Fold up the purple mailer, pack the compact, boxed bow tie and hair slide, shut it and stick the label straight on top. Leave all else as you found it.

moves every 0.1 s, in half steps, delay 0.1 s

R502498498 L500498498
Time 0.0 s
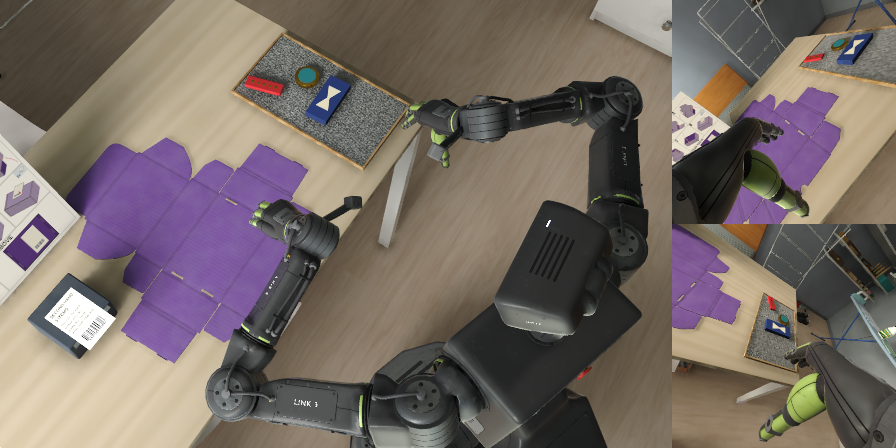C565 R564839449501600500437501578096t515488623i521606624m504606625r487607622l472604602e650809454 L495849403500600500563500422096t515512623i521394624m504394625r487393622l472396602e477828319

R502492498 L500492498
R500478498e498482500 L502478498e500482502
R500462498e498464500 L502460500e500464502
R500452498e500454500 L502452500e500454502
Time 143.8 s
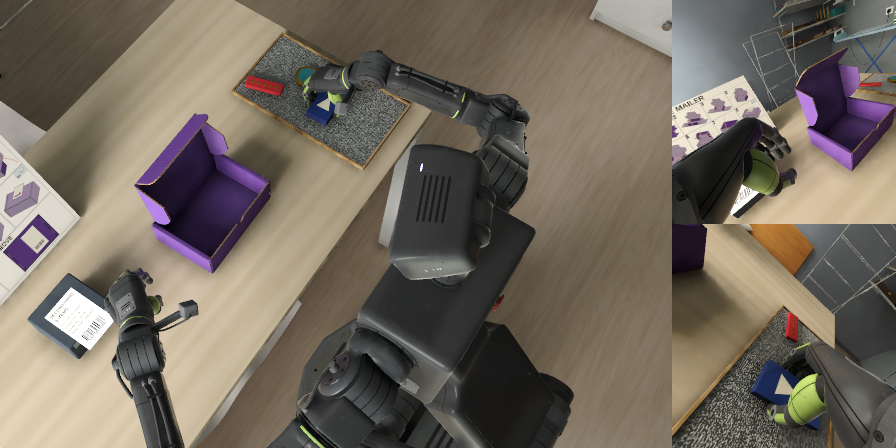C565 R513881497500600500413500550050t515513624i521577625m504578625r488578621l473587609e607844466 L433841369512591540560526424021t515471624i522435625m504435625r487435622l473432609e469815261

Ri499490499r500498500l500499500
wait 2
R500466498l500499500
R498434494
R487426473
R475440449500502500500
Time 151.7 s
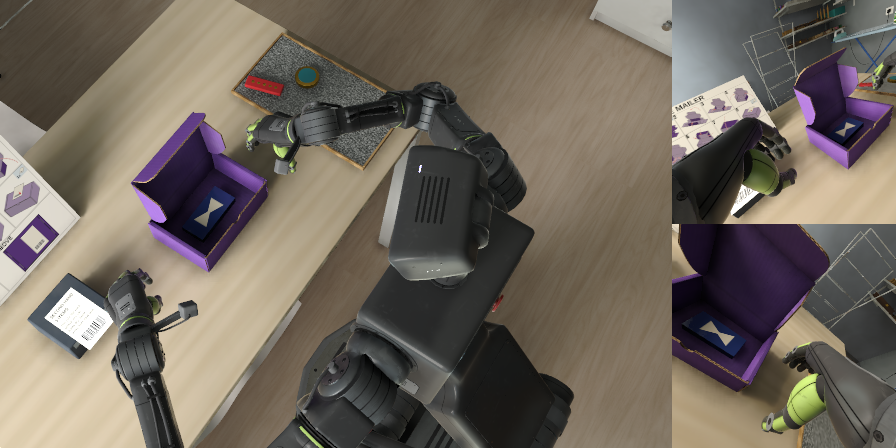C565 R487858452500600500416500554084t515497625i521596626m504596625r487597622l473597606e569839471 L433841369512591540560526424021t515471624i522435625m504435625r487435622l473432609e469815261

R553502593
R541504598
R526506604
R518506605
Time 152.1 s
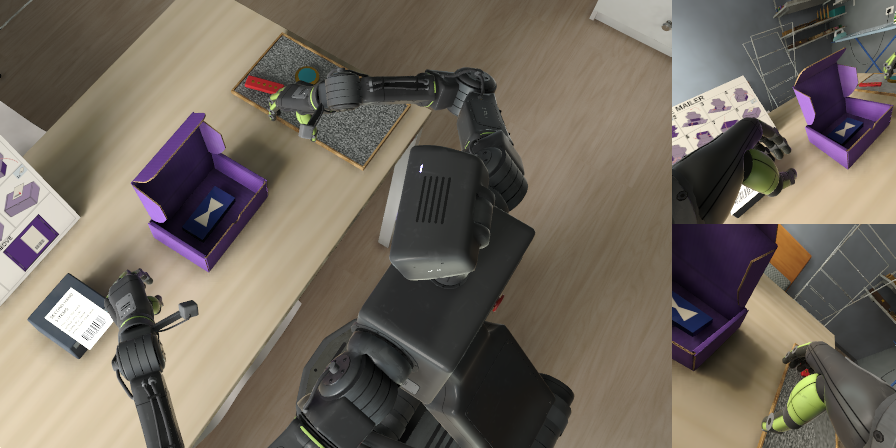C565 R497859473500600500416500554084t515497625i521596626m504596625r487597622l473597606e588833476 L433841369512591540560526424021t515471624i522435625m504435625r487435622l473432609e469815261

R514506605500502500500
R516506607
R516506607
R514506607
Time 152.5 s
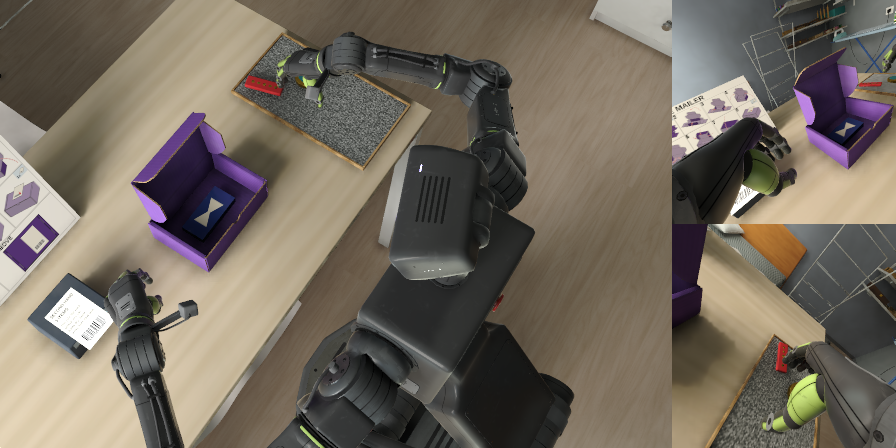C565 R500861496501600499416501554084t515497625i521596626m504596625r487597622l473597606e595829478 L433841369512591540560526424021t515471624i522435625m504435625r487435622l473432609e468815261

R514506605
R515504597502502502500
R511502561
hold
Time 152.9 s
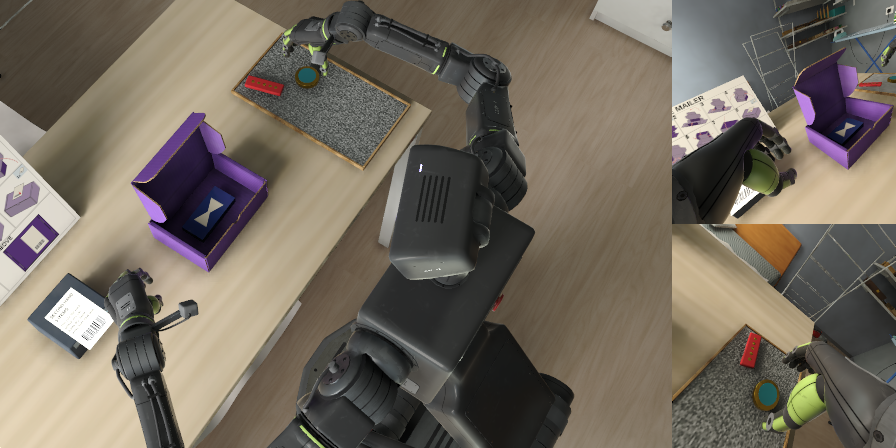C565 R502863517500600499416500555084t515497625i521596626m504596625r487597622l473597606e594827479 L433841369512591540560526424021t515471624i522435625m504435625r487435622l473432609e468815261

hold
hold
hold
hold
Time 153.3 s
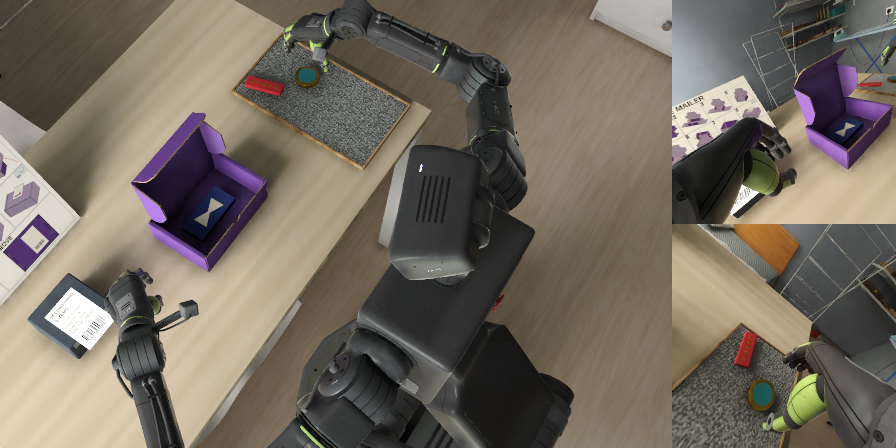C565 R502863518500600500416500555084t515497625i521596626m504596625r487597622l473597606e594827479 L433841369512591540560526424021t515471624i522435625m504435625r487435622l473432609e469815261

hold
R500500498
hold
R500498498
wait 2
R502532498t500503500m500499500r500499500
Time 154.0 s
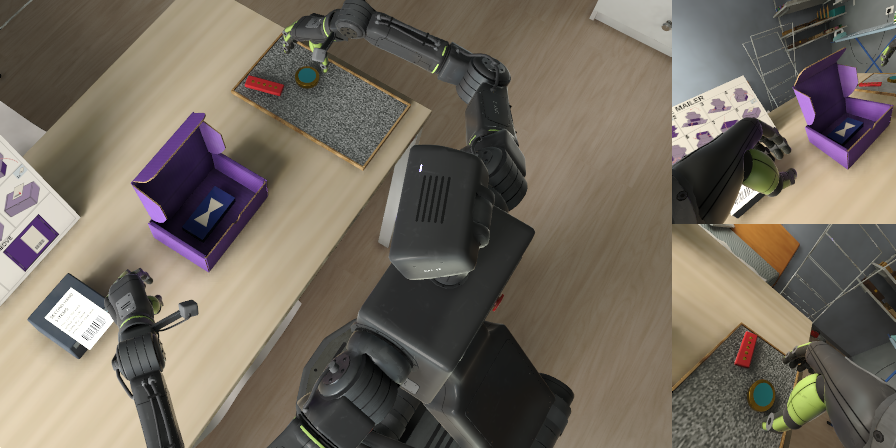C565 R502863518500600500417500555084t515497625i521596626m504596625r487597622l473597606e594827479 L433841369512591540560526424021t515471624i522435625m504435625r487435622l473432609e469815261

R502566498t500508501i500497500m500497500
R502574498t500503500i500499500m500499500
R500558500t500499500
R500542500
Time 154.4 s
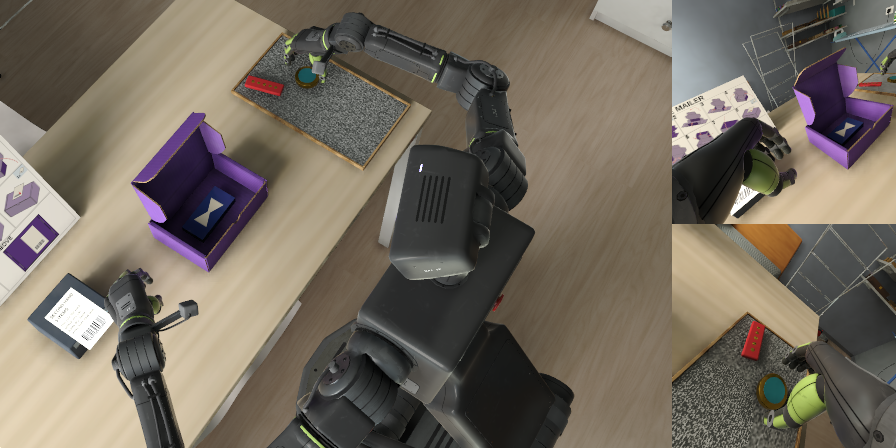C565 R502876518500600500416500555078t515502625i521594626m504594625r487596622l473597606e594830477 L433841369512591540560525424021t515471624i522435625m504435625r487435622l473432609e469815261

R502528500
R502512498
R502502498
hold
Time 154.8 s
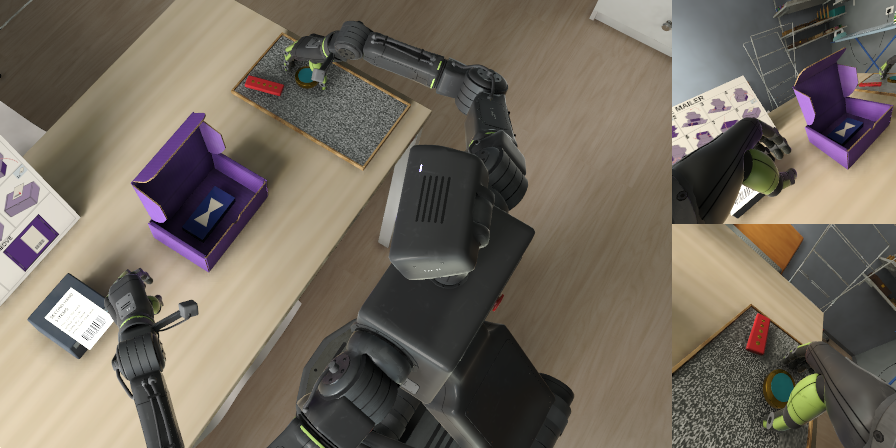C565 R502881518500600500416500555081t515499625i521595626m504595625r487596622l473597606e594833476 L433841369512591540560526424021t515471624i522435625m504435625r487435622l473432609e469815261

hold
hold
R502498498t500499499
R502496498
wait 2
L502498498
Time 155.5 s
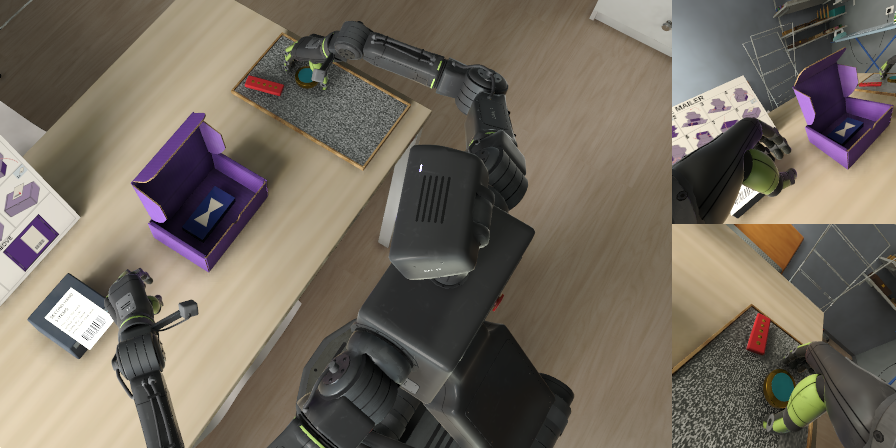C565 R502881517500600500416500555082t515498624i521595626m504595625r487596622l473597606e594833476 L433841369512591540560526424021t515471624i522435625m504435625r487435622l473432609e468815261

R500498500
hold
Rt500508500i500496499m500495500r500495500l500499501
hold
Rt500508501i500496500m500495500r500495500l500498501
Rt500507500i500494500m500495500r500495500l500495502
Rt500506500i500493500m500495500r500495500l499495502
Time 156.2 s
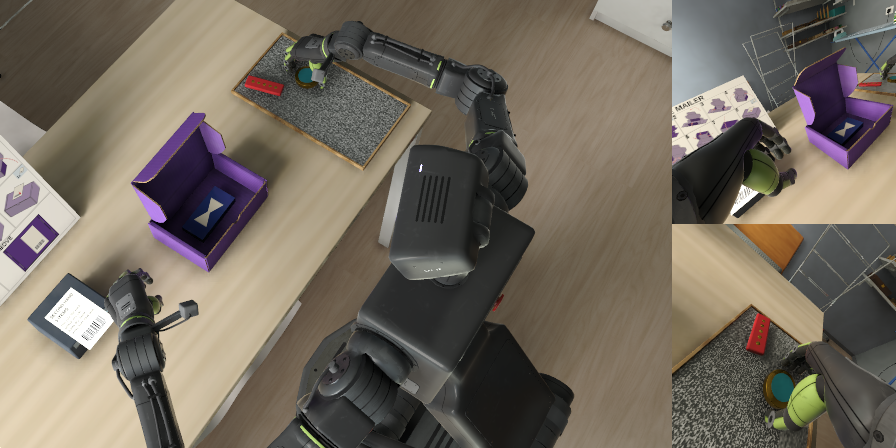C565 R502881518500600500416500555070t515505624i521591625m504590625r487591622l473595607e594833476 L433841369512591540560526424021t515471624i522435625m504435625r487435622l473432609e469815261

Rt500505500m500495500r500495500
Rt500505500i500494500m500495500r500495500l500495501
Rt500505500i500494500m500495500r500495500l500496500
Ri500494500m500495500r500495500l500496500
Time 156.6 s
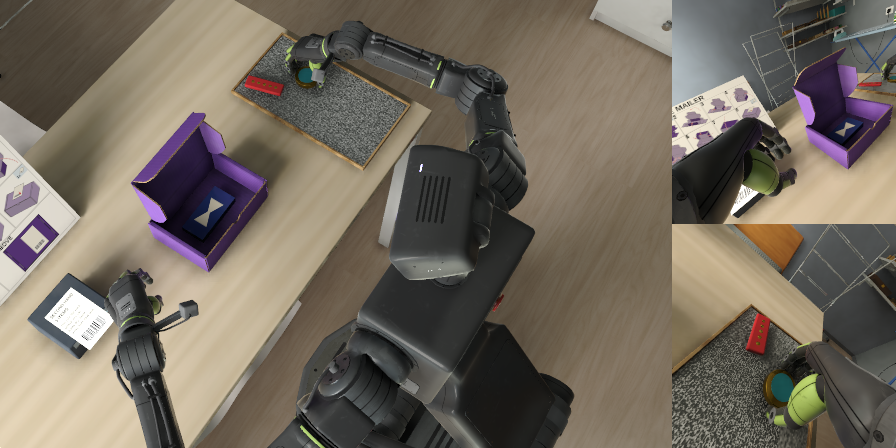C565 R502881518500600500416500555059t515510624i521584625m504585625r488586622l472589609e594833476 L433841369512591540560526424021t515471624i522435625m504435625r487435622l473432609e469815261

Rt500504500i500495500m500495500r500495500l500496500
Rt500499500i500500501m500495500r500495500l500495500
Ri500501500m500495500r500495500
Rt500504500i500498500m499500500r500495500l500493500
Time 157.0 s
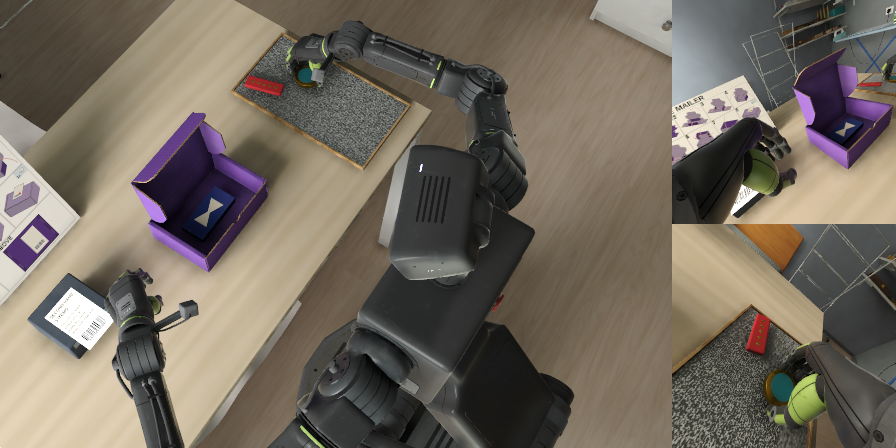C565 R502881518500600500416500555053t515512624i521579625m504579625r488579622l473583609e594833476 L433841369512591540560526424021t515471624i522435625m504435625r487435622l473432609e469815261

Rt501512499i500494499m500499499l500495500
Rt501519498i500491499m500498499
Rt501519498m500496499
Rt501518498i500490499m500494499r500498500l500499500
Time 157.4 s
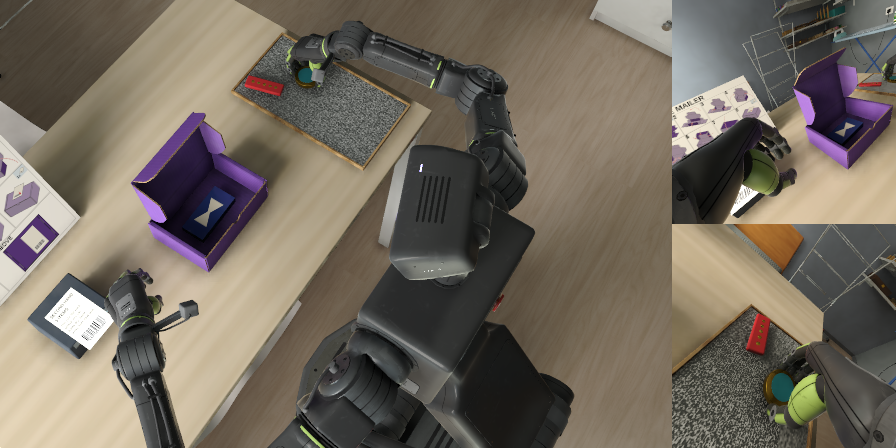C565 R502881517500600500416500555050t515514624i521579625m504579625r488575622l473576609e594833476 L433841369512591540560526424021t515471624i522435625m504435625r487435622l473432609e469815261

Ri499489499l500498500
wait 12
R502466498
R502436492
R498426470
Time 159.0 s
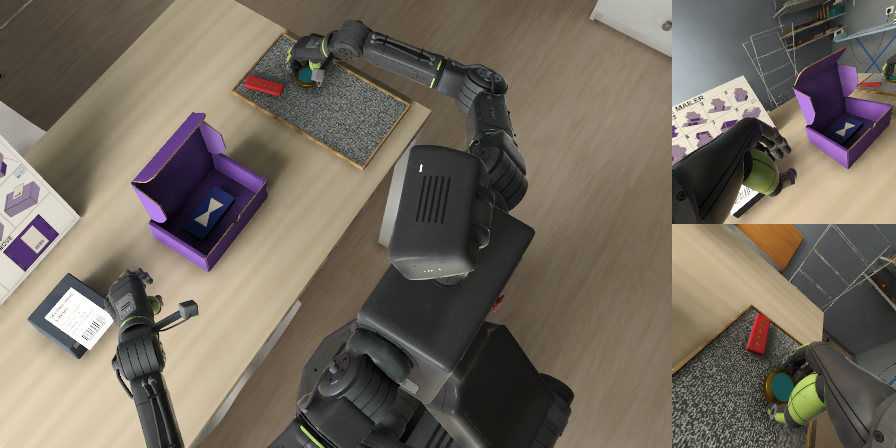C565 R502879517500600500416500555050t515514624i521579626m504579625r488573622l473574609e594832476 L433841369512591540560525424021t515471624i522435625m504435625r487435622l473432609e469815261

R493442440
R489458415
R486474401
R484482397
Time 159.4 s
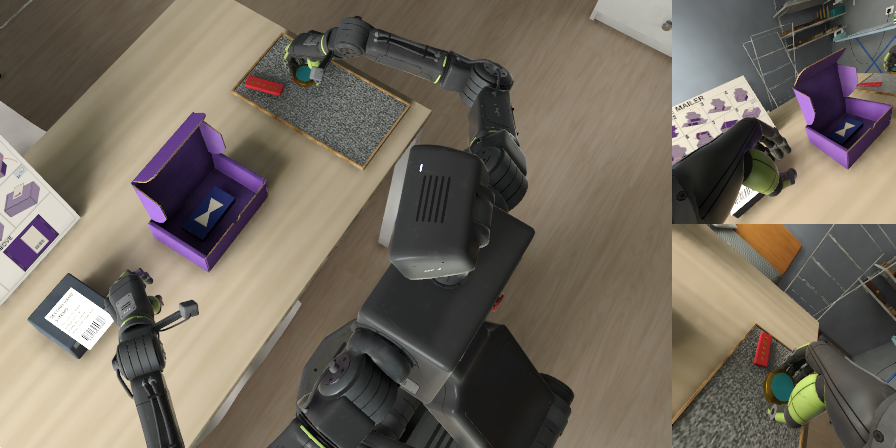C565 R501866506500600500417499555050t515514624i521579626m504579625r488573622l473574609e596829478 L433841369512591540560526424021t515471624i522435625m504435625r487435622l473432609e469815261

R484482395498498500500t500518497m501494499
R486480395
R486480395
R484482395500498498500
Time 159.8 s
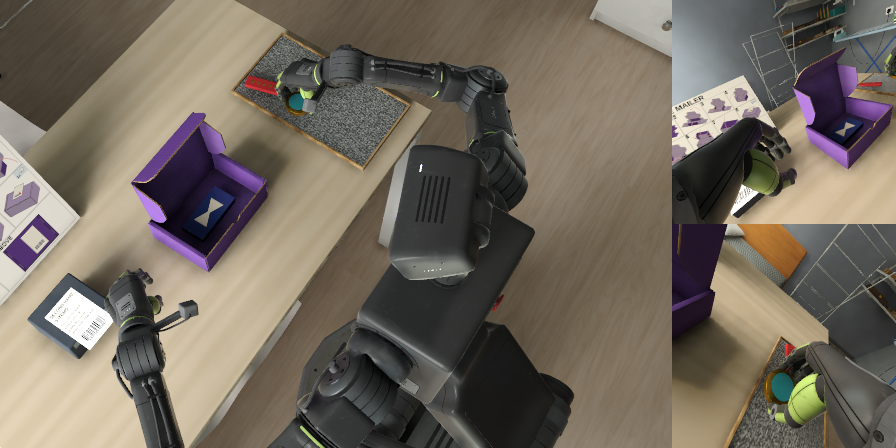C565 R497862484499600500416499555050t515514624i521579626m504579625r488573622l473574609e593832476 L433841369512591540560525424021t515471624i522435625m504435625r487435622l473432609e469815261

R478484397
R463488402
R451494407
R443496411e405520473
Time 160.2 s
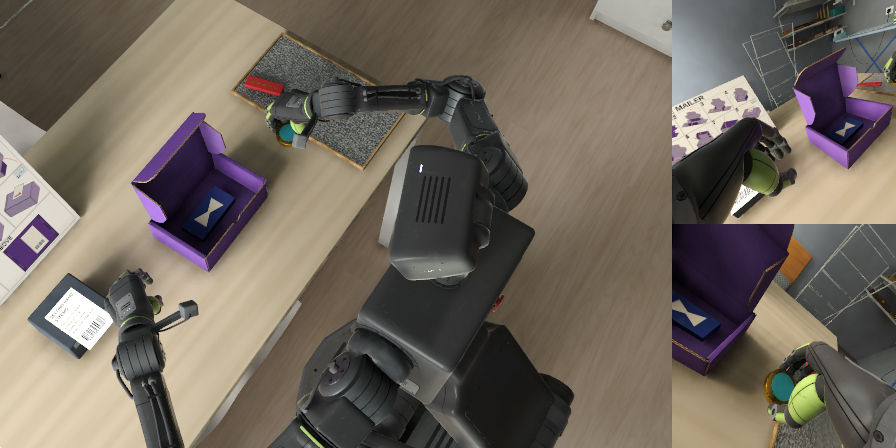C565 R492859462500600500416500554050t514514624i521579626m504579625r488573622l473574609e581838474 L433841369512591540560526424021t515471624i522435625m504435625r487435622l473432609e468815261

R441498415498500500500
R437498416
R434500418
R428500424
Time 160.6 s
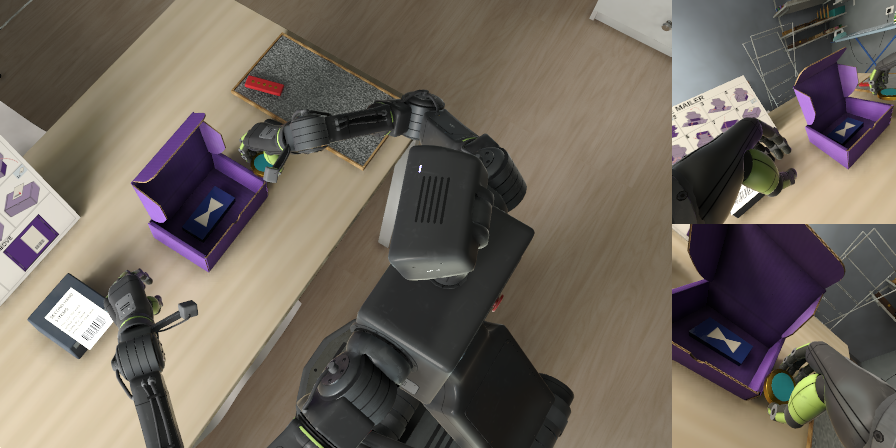C565 R479859444500600500416500554050t514514624i521579626m504579625r488573622l473574609e560842466 L433841369512591540560526424021t515471624i522435625m504435625r487435622l473432609e469815261

R422502432
R415502439
R413504445
R413504445e427478444
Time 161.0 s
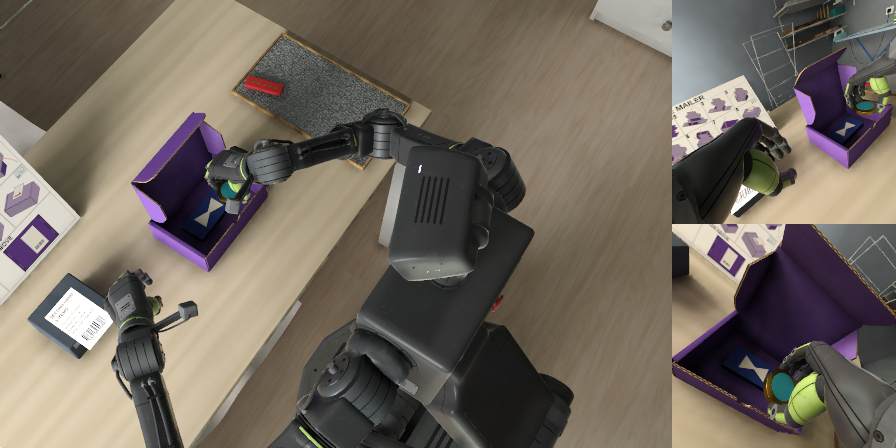C565 R462860428501600500416501554050t514514624i521579626m504579625r488573622l473574609e541842455 L433841369512591540560525424021t515471624i522435625m504435625r487435622l473432609e469815261

R419504449e435474444
R450500469e460482464
R485498489
R502498502
